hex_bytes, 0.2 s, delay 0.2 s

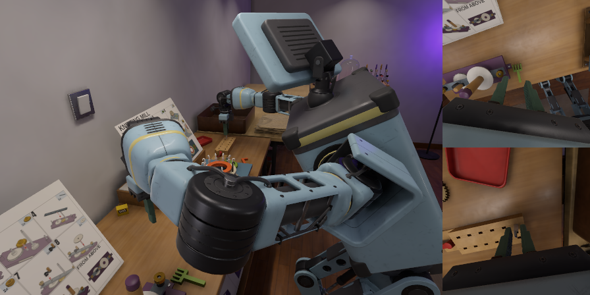R 9 554 1439, 1 100 1, 29 -1 96, 18. L -165 410 526, 1 100 0, 73 -1 68, 34. Base. Camera 620, -1 41 91, 100 4 0

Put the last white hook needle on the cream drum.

800800800800800800E44800800800800800800B1B800800800
